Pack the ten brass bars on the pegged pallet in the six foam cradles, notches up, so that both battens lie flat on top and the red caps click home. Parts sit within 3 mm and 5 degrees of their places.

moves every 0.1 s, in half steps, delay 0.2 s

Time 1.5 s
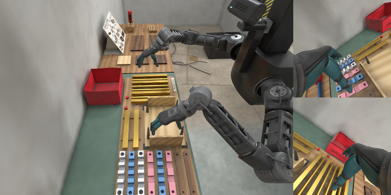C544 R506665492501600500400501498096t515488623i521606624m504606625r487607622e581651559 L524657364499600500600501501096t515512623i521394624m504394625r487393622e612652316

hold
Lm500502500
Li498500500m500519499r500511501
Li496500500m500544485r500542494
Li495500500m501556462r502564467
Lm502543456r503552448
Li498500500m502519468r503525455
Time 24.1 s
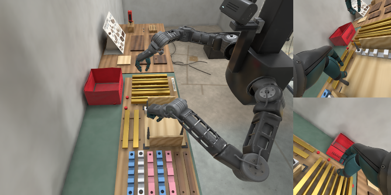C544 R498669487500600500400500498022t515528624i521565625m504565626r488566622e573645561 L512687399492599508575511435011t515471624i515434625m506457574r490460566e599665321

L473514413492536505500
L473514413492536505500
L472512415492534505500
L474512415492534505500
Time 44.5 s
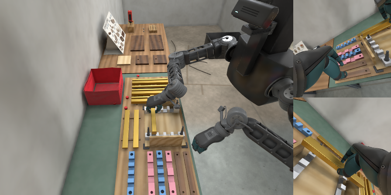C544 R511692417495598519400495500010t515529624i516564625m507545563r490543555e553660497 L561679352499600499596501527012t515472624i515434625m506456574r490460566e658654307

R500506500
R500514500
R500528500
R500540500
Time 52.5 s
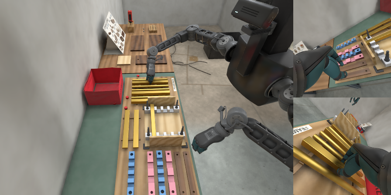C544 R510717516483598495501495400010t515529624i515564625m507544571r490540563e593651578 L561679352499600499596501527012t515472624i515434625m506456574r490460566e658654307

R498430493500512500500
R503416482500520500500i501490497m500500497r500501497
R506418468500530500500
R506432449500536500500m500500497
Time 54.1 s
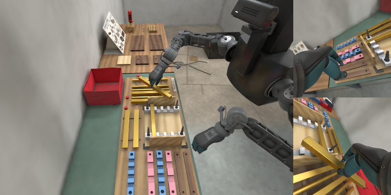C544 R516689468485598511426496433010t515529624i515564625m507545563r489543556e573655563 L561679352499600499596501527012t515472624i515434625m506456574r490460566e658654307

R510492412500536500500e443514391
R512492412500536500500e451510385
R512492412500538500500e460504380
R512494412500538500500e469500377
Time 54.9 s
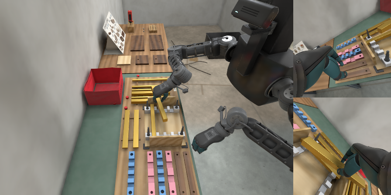C544 R520686430493598517401496484010t515529624i515564625m507545563r489543556e552660515 L561679352499600499596501527012t515472624i515434625m506456574r490460566e658654307

R505526470500508500500
R501518492
hold
hold
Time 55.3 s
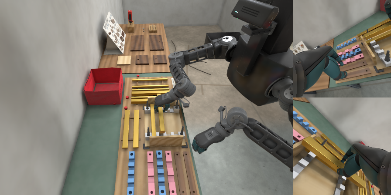C544 R522691417496598519400496499010t515529624i515564625m507545563r489543556e553661498 L561679351499600499596501527012t515472624i515434625m506456574r490460566e658654307

hold
hold
R500504500
R500512500
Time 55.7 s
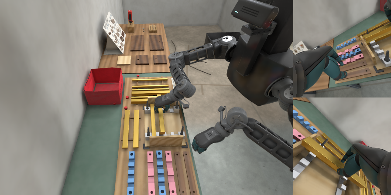C544 R522692417496598518400496499010t515529624i515564625m507545563r489543556e553662498 L561679352499600499596501527012t515472624i515434625m506456574r490460566e658654307

R500528500
R500540500
R500550500
R500548500497500501500
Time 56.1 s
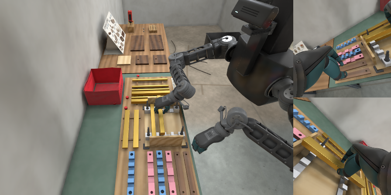C544 R522694417496598518400496499010t515529624i515564625m507545563r489543556e553663499 L561679352499600499596501527012t515472624i515434625m506456574r490460566e658654307

R500536500
R500518500
R498506499
hold
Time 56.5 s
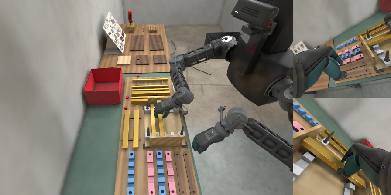C544 R522705417495598518400495499010t515529624i515564625m507545563r489543556e555668500 L561679352499600499596501527012t515472624i515434625m506456574r490460566e658654307

hold
R500498500
R500500500
R499510502
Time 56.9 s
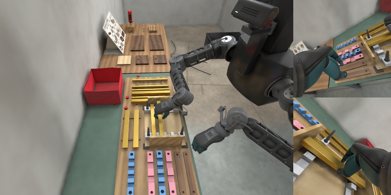C544 R522706417495598518400495499010t515529624i515564625m507545563r489543556e555668500 L561679352499600499596501527012t515472624i515434625m506456574r490460566e658654307

R499522502e500502504
R499526502
R500522500502500501500
R500520500
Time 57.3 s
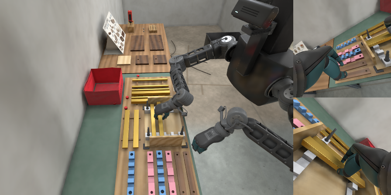C544 R522709418495598518400495499010t515529624i515564625m507545563r489543556e555669500 L561679352499600499596501527012t515472624i515434625m506456574r490460566e658654307

R501516498t500512496
R500510500
hold
hold
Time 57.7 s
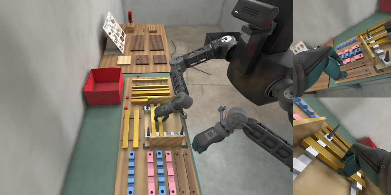C544 R522713418495598518400495499010t515529624i515564625m507545563r489543556e556670500 L561679352499600499596501527012t515472624i515434625m506456574r490460566e658654307

Rt500508498i501492498
Rt500503499i500497499
R500498500t500499500i500501500
R500494500t500497500i500503500
R500482500
R499468502500498500500
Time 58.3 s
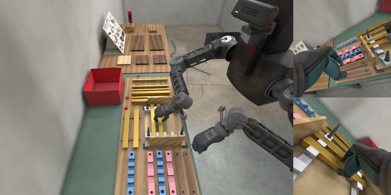C544 R522714418495598518400495499012t515528624i515565625m507545563r489543556e556671500 L561679352499600499596501527012t515472624i515434625m506456574r490460566e658654307

R499450504500494500500t500499500m500499503r500499502
R497436507500486500500t500499500i500501500m500500506r500499505
R496434516500476500500r500499506e487466536
R496440526501468498500m499500506r501499505
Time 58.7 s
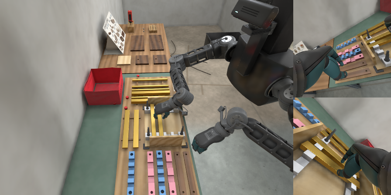C544 R522705418494598518400495495015t515526624i515568625m507544565r489542557e555668501 L561679352499600499596501527012t515472624i515434625m506456574r490460566e658654307

R493450540500464500500m499500502r501499505
R492462550500462500500m499500502r501499504
R491476559500462500500m500500502r500499503
R489488562500464500500
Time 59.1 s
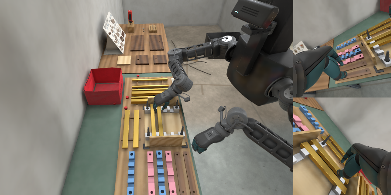C544 R520693425490598516404495471016t515526624i515569625m506544570r490541564e553662512 L561679352499600499596501527012t515472624i515434625m506456574r490460566e658654307

R489498564501464498500m500500502
R489502564501464498500m500500502
R489504564500464500500e533484594
R489508564500462500500m500500502e538482591
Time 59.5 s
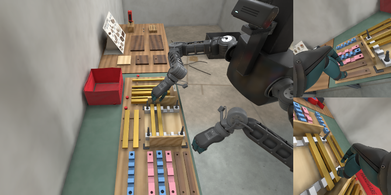C544 R518691438486598513416495446016t515526624i515569625m506544572r490540566e556660532 L561679352499600500596501527012t515472624i515434625m506456574r490460566e658654307

R488508566498462499500m500500501e543486580
R489508564498464499500
R489506564500464500500
R489508564501464498500
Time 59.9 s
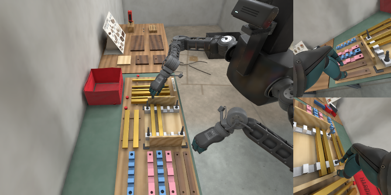C544 R516692450483598509432495427016t515526624i515569625m506544574r490540566e565657551 L561679352499600500596501527012t515472624i515434625m506456574r490460566e658654307

R486508565500464500500
R486510565500462500500
R489514564500462500500
R487516563500464500500
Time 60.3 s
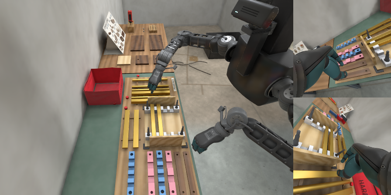C544 R514694466481598503457495410016t515526624i515569625m506544574r490540566e574654563 L561679352499600500596501527012t515472624i515434625m506456574r490460566e658654307

R488524562501464498500
R490532556501462498500
R491542546500466500500
R492548538500472500500
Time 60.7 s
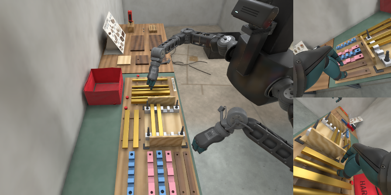C544 R511698479482598498483495402016t515526624i515569625m506544574r490540566e581653570 L561679352499600499596501527012t515472624i515434625m506456574r490460566e658654307

R495544524502482501500
R498532510
R499518502
hold
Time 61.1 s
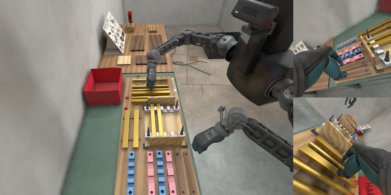C544 R510707486482598495501495400016t515526624i515569625m506544574r490540566e582655570 L561679352499600499596501527012t515472624i515434625m506456574r490460566e658654307

R500500500
hold
R500502500
R500512500
R500524500
R501530498
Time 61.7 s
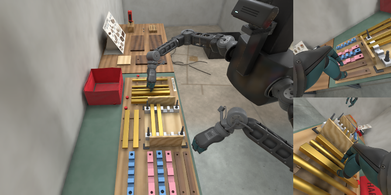C544 R510709486482598495501495400016t515526624i515569625m506544574r490540566e582655570 L561679352499600499596501527012t515472624i515434625m506456574r490460566e658654307

R503530499
R502526501
R500518500
R500510500
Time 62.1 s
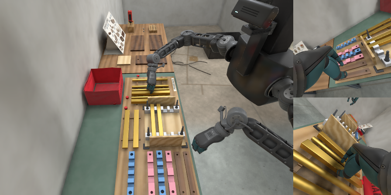C544 R510714486482598495501495400016t515526624i515569625m506544574r490540566e582657570 L561679352499600499596501527012t515472624i515434625m506456574r490460566e658654307

hold
hold
hold
Rt500504500i500496500
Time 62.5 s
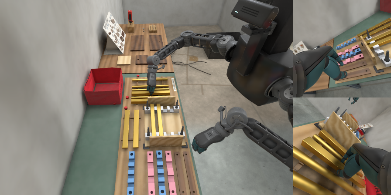C544 R510717486482598495501495400016t515526624i515569625m506544574r490540566e582658570 L561679352499600499596501527012t515472624i515434625m506456574r490460566e658654307

hold
Ri500496500
Rt500498500i500496500
Rt500501500i500498500
Rt501506499i501494499m500500498r500500499
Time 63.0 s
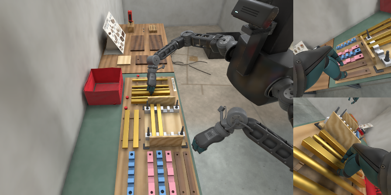C544 R510717486482598495501495400012t515528624i515566625m506544574r490540566e582658570 L561679352499600499596501527012t515472624i515434625m506456574r490460566e658654307

Rt501511498i501490497m500500497r500500497
Rt501511497m500500497
Rt501511497i502488496m500500497r500500497
Rm500500497r500500497
Ri502489497m500500497
Rm500500497r500500497
hold
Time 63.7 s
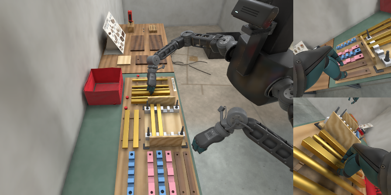C544 R510717486482598495501495400010t515529624i516564625m506544570r490540562e582658570 L561679352499600499596501527012t515472624i515434625m506456574r490460566e658654307

R500492500m500500497r500501497
R500480500
R500456500500502500500m500500497r500501498e499480504
R499432497500504500500
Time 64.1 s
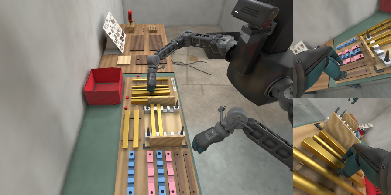C544 R510717486482598495501495400010t515529624i516564625m507544567r490540559e582658570 L561679352499600499596501527012t515472624i515434625m506456574r490460566e658654307

R500422496500514500500m500501498r500501499
R504426491500526500500
R507434481498534499500
R509440471498536499500r500501499
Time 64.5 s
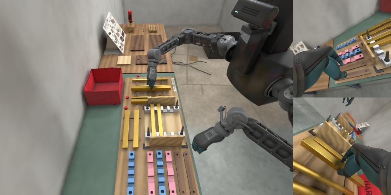C544 R510702485482598497493495400010t515529624i516564625m507544563r490542557e583653571 L561679352499600499596501527012t515472624i515434625m506456574r490460566e658654307

R510448461500538500500
R514456452500538500500
R519468443500536500500
R521480438500536500500
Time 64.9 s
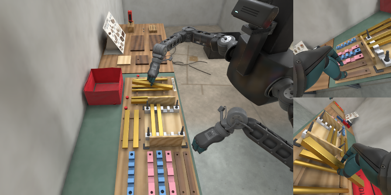C544 R512692480482598501470495405010t515529624i516564625m507545563r490543556e583650572 L561679352499600499596501527012t515472624i515434625m506456574r490460566e658654307

R519490437500538500500
R520496435500538500500e456512453
R520498435500538500500e452512446
R522500436500538500500e450512439
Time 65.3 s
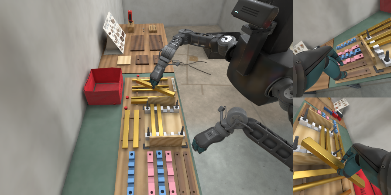C544 R516687467483598506445496417010t515529624i516564625m507545563r490543556e576652565 L561679352499600499596501527012t515472624i515434625m506456574r490460566e658654307

R522500436500536500500
R520500435500536500500
R520502435500538500500
R522502436500538500500
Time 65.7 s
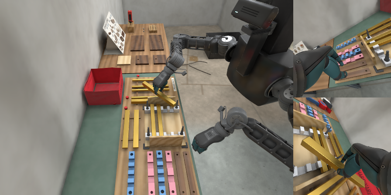C544 R521687452486598512422496438010t515529624i516564625m507545563r490543556e565655552 L561679352499600499596501527012t515472624i515434625m506456574r490460566e658654307

R522502436500536500500
R520500435500536500500
R519502437502538501500
R519504437502538501500e483500397
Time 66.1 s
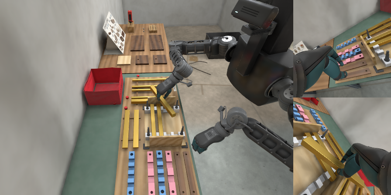C544 R526688438490598515408496462010t515529624i516564625m507545563r490543556e556658533 L561679352499600499596501527012t515472624i515434625m506456574r490460566e658654307

R522504436500536500500e489490400
R521508438500536500500e492474407
R518510447499528502500e496470426
R510512463e499476452
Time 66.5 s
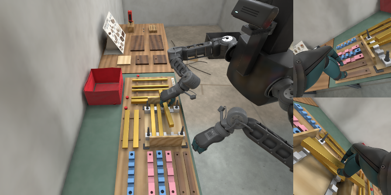C544 R530689424495598518401496490010t515529624i516564625m507545563r490543556e552658510 L561679352499600499596501527012t515472624i515434625m506456574r490460566e658654307

R504512482500502500500e500486478
R501504496e500496494
R500500500500500500500
R500498500
